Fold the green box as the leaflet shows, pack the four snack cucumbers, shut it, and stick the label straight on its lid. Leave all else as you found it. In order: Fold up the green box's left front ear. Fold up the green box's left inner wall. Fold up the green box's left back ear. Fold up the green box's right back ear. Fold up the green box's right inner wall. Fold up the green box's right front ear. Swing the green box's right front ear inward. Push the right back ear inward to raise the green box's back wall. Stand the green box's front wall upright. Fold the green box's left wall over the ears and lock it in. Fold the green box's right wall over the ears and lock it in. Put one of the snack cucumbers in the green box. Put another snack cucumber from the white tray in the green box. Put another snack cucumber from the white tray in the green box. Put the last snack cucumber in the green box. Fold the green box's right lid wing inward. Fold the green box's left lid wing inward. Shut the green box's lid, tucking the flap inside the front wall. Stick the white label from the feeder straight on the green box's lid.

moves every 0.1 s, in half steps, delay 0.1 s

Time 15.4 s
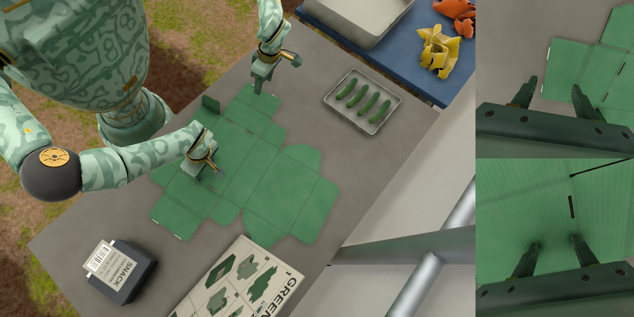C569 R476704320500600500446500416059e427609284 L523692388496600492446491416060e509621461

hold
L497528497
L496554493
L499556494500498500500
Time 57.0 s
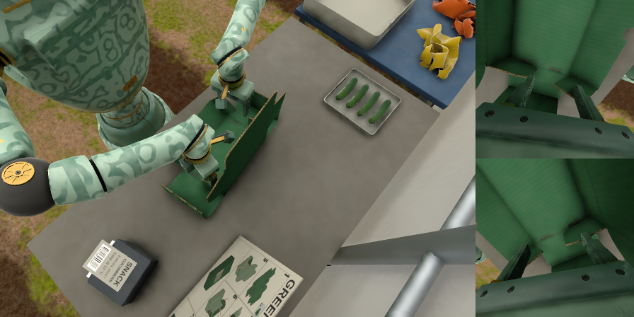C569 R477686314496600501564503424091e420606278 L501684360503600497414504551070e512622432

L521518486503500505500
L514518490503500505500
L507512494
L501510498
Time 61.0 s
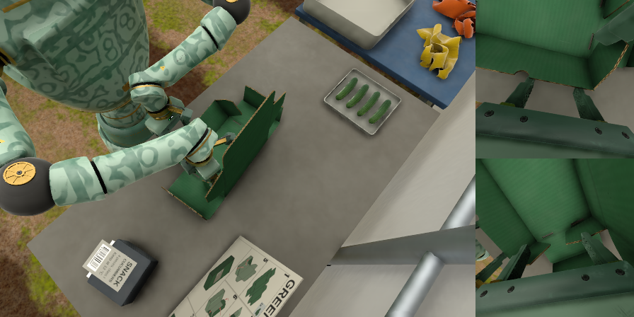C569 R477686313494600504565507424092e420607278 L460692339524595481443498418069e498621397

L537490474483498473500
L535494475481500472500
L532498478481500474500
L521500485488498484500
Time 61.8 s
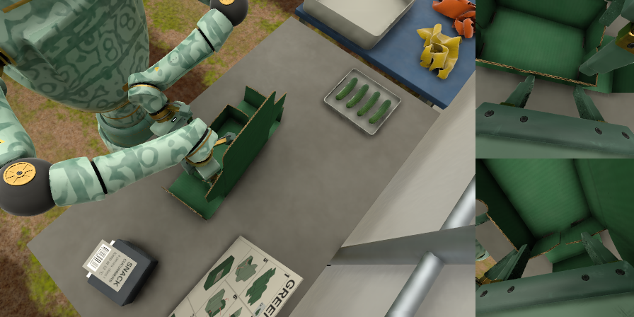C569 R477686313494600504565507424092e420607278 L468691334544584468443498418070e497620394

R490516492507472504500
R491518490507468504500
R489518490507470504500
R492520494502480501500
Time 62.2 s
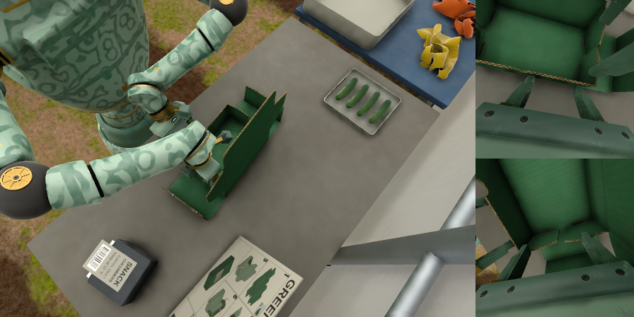C569 R476685311493600504578508437091e418608277 L467691334544584468443498418070e497620394

R496524499500492498500
R496524501497498497500
R496524501497500497500
hold
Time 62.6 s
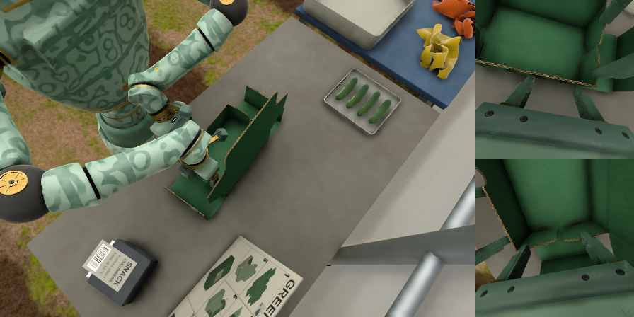C569 R476686311498600501581502442091e416608275 L468691334544584468443498418070e497620394

R495526503
R495526503498500499500
hold
hold
R498524500 L503492536506500509466
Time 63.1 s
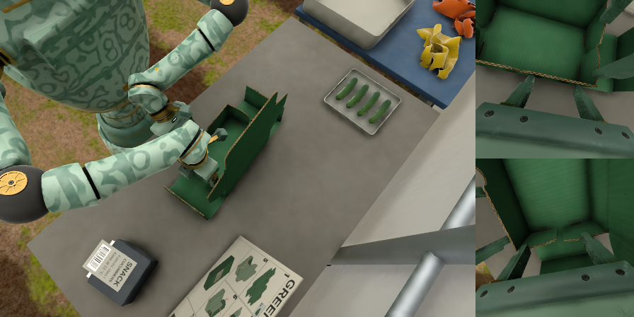C569 R476686311498600501581503442091e416608276 L468691334544584468443498418070e497620394

R500522498 L510486574512500516500
R501522498 L528490590513500518500
L547496591515500519500
L555498591515500519500
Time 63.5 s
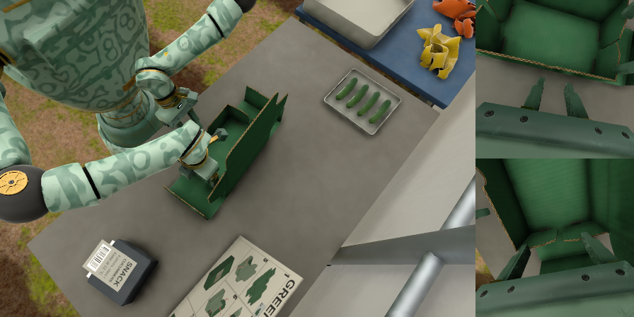C569 R476686311498600501581503442092e417608276 L470689346536589473443498418036e504617405

L555496591513500518500
L555496591513498518500
L557498591514498517500
L561500588514500517500
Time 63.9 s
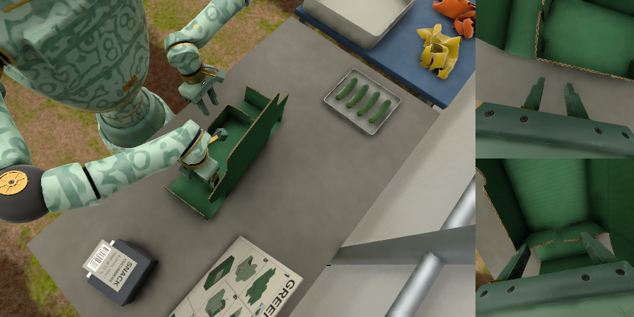C569 R476686311498600501581502442092e417608276 L484688369523596482443498418036e513613437

L564502585512500516500
L568504584510500514500
L569506580509500512500
L575508560511500512500
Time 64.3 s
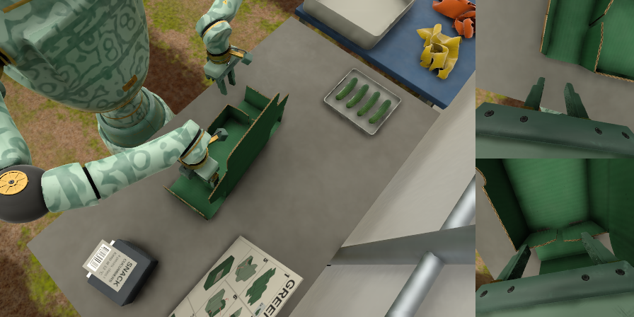C569 R476686311498600501581502442092e417608276 L498688388512599489443498418036e511610462

L583512535511500512500
L590518507509500512500
L590524482509500510500
L581532460506500507500
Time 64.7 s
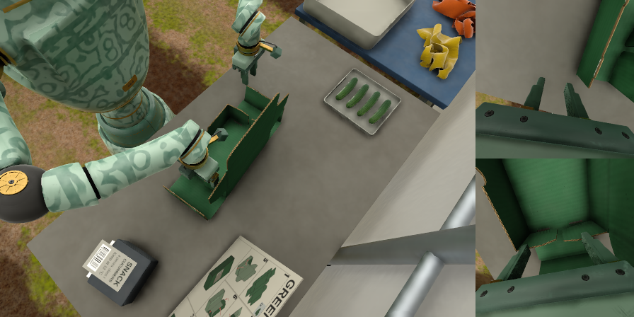C569 R476686311498600501581502442092e417608276 L516691394502600496444498417036e511611462

L565536447505500505500
L537542450
L510542458
L494528468
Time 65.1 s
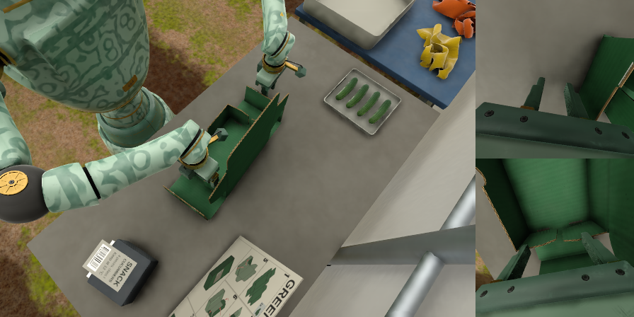C569 R476686311498600501581502442092e417608276 L528700384498600499444499417036e513617448

L488514476
L489506482
L490504486498500500500
L493498489488500509500
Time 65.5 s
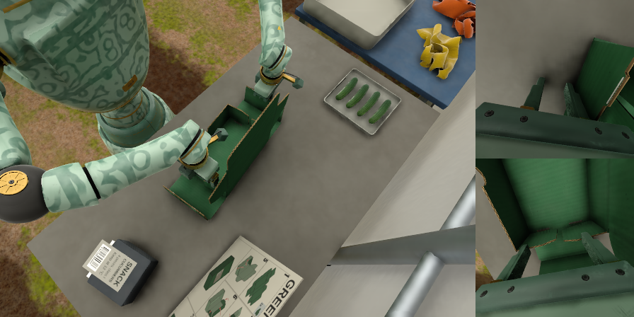C569 R476686311498600501581502442092e417608276 L526703380499600499444499417035e513618445

L494492491477500516500
L494486491474500519500
L491480488474502519500
L487472481472500519500
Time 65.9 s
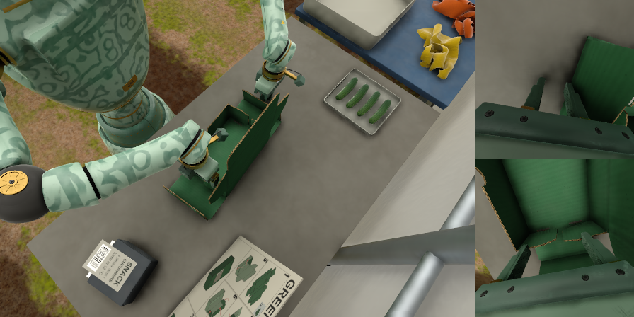C569 R476686311498600501581502442092e417608276 L525701378490598485445482419034e512619451

L481466472472500521500
R498522500500500498500 L474466463472500521500
L469468456472500519500
L462470447474500519500
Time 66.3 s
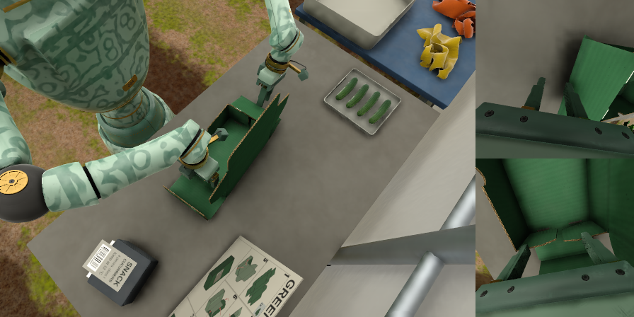C569 R476686311498600501581502442092e417608276 L522693374476591465449458425034e511621457

L460478446476500518500
L485498481481500515500
L518516524488500509500
L534522547493500506500
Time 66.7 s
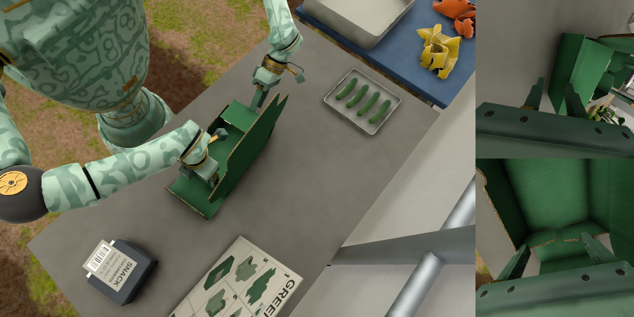C569 R476686311498600501582502442092e416608275 L517689367465579449456438435036e509626460

L534518545495500505500
L521510528e497500511
Le500496502
L500502500
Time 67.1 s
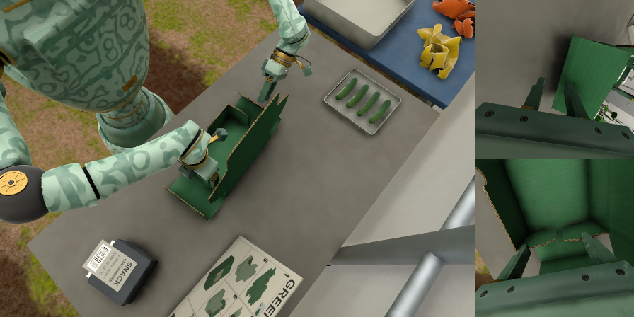C569 R476686311498600501582502442092e416608276 L522692375463576446458435437036e508626463

hold
hold
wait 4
L484494477
L469488456
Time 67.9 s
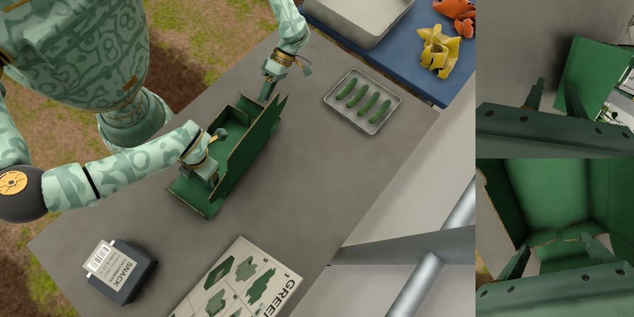C569 R476686311498600501582502442092e416608276 L522692375463576446458435437036e508626463

L465480451
L468474452
L465476449505502497500
L462482447510502491500
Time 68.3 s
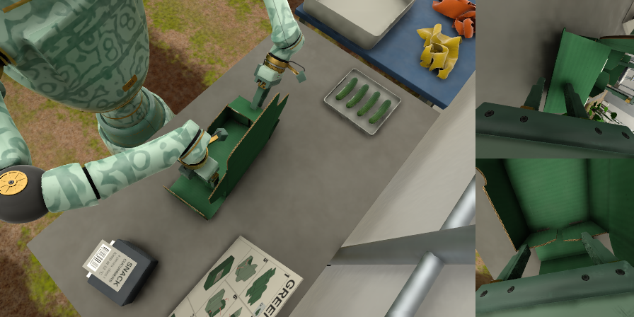C569 R476686311498600501582502442092e416608276 L515687365463576446458435437036e509625459

L468494454518500487500e516470447
L477506466525500484500
L486510479528500481500
L493512487528500479500
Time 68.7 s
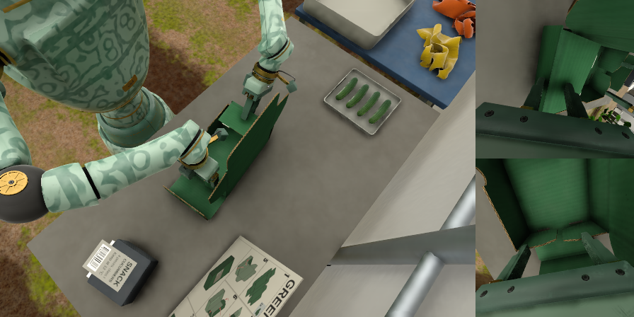C569 R476686311498600501582502442092e416608276 L508686356470585457452448430036e512620448

L498514492528500479500
L499514496528500481500
L501520498528500481500
L501526498528500479500
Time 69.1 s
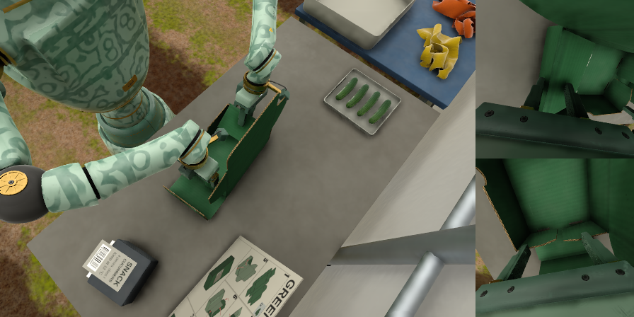C569 R476686311498600501582502442092e416608276 L507688354484596477446472421036e513613435

L502534500526500481500
L502538501523500484500
L502528501514500490500
L502512500
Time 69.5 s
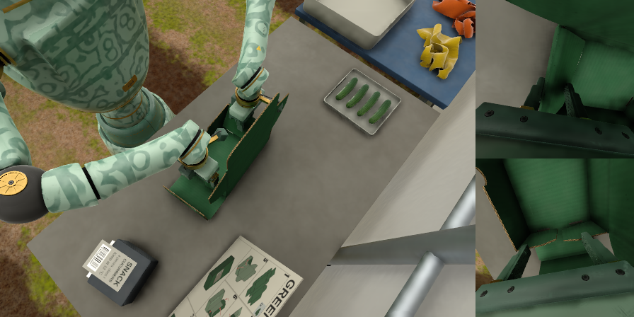C569 R476686311498600501582502442092e416608276 L507695354498600498443497418036e511612421

hold
hold
L511506501492500485500
L519510502483500473500
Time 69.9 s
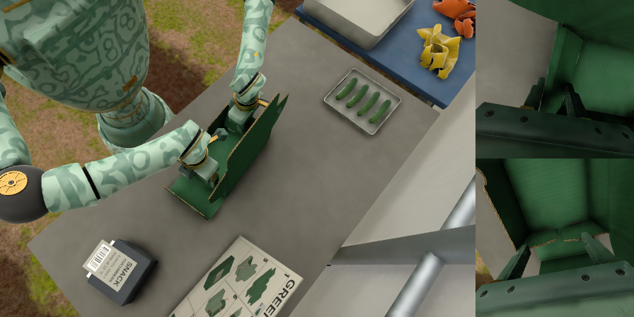C569 R476686311498600501582502442092e416608275 L507696354499600499443498418036e511612421

L521508501478500470500
L521508501478500470500
L521508501478500470500
L523510503481500472500
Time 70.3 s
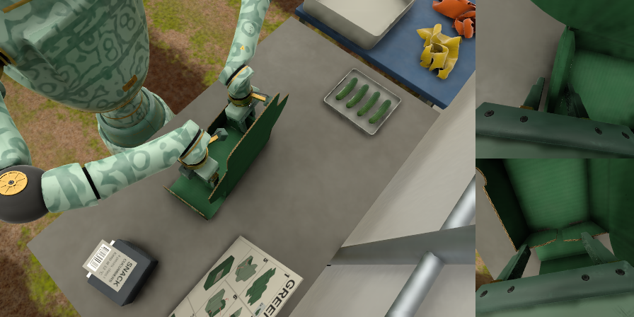C569 R476686311498600502581502442092e416608276 L510697354520597484443498418037e512612427

R498522499 L524516504486498475500e501516512
L520520505491498482500
L517526504498498490500
L515532502503498495500
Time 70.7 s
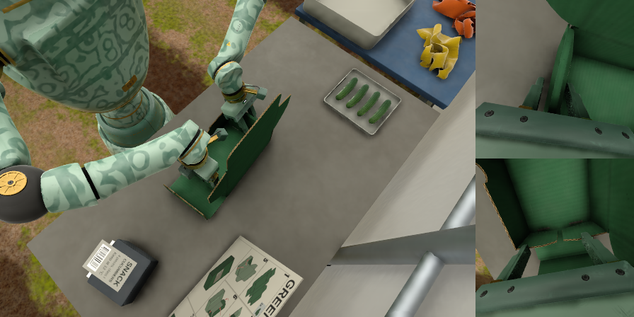C569 R476686311499600502581502442092e416609276 L512698353536589471443496418038e513615430

L515536502
L513536503
hold
hold
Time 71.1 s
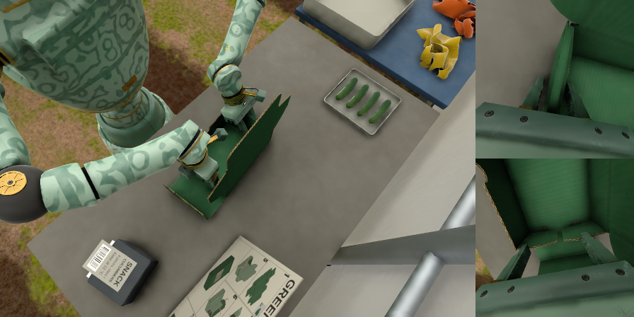C569 R476686311499600502581502442092e417609276 L513700352537588470443496418038e512617430

L517530510511496493482
L518528514516492490500
L521528518518488487500
L527528524519486485500
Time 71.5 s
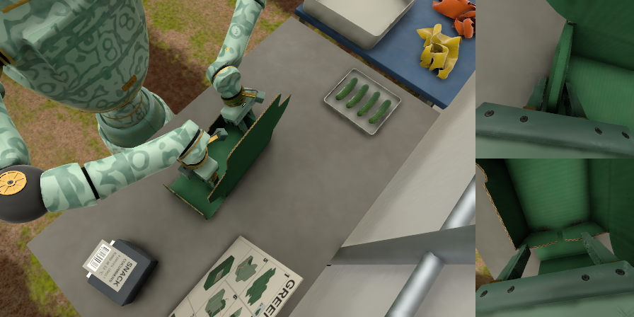C569 R476686311499600502581502441092e416609275 L512700352538589473443499418027e512617427

L529528526520486483500
L529528528520486483500
L529530524517488486500
L526530520516490488500
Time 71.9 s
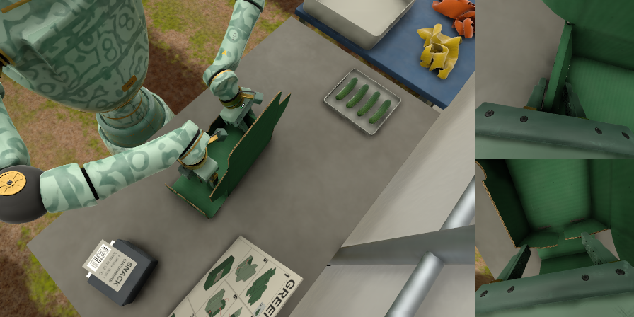C569 R476686311498600502581503442092e417609276 L513700354543588480447507416031e511617425

hold
hold
hold
hold
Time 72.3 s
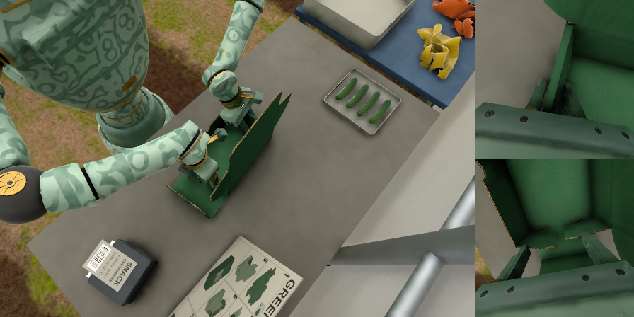C569 R476686311498600502581503442092e417609276 L514700354544588481447508415030e511617424

hold
L522532513509496494510
L519534510503498497504
L514532505
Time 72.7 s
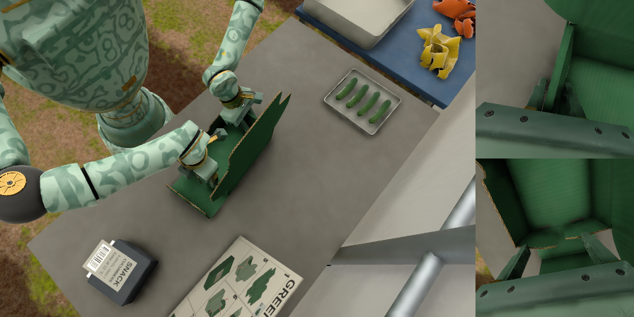C569 R476686311498600502581503442092e417609276 L514700355543588481447508415039e511617425

hold
hold
hold
hold
L515522501498502500500
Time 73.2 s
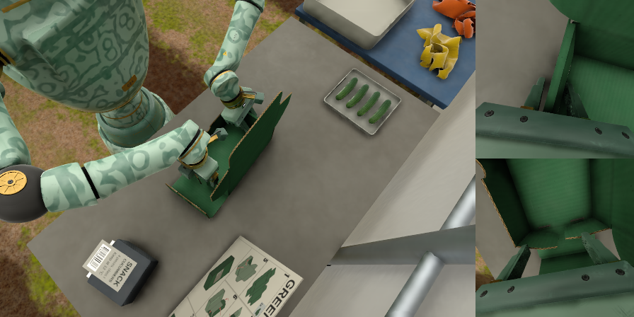C569 R476686311498600502581503442092e417609276 L514701355543588481448508415035e511617425

L514514499493506504500
L516508498489508505500e505500528
L514504499489510505500
L510504500492508502500
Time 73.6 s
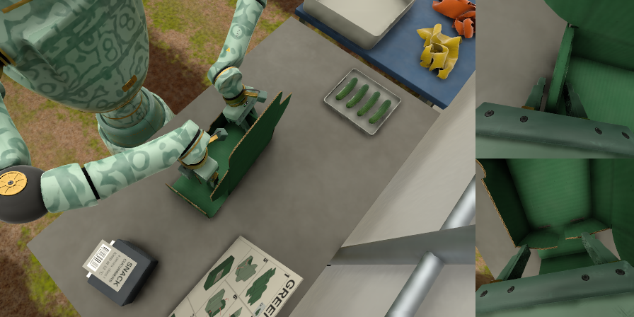C569 R476686311498600502581503442092e416609275 L515700354538589474443500418034e512616429

hold
L506506501498502499500
hold
hold
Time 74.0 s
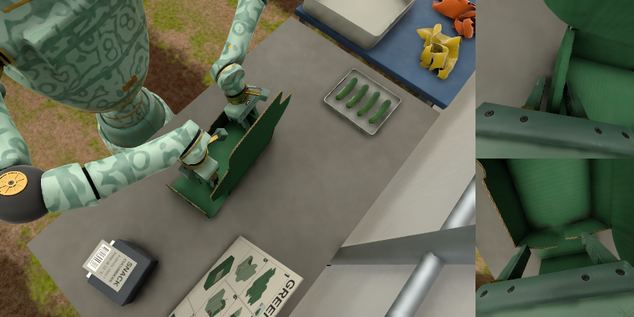C569 R476686311498600502581503442091e416608275 L515700354537588472442498419034e512616430

L504506501500500500473
hold
hold
hold
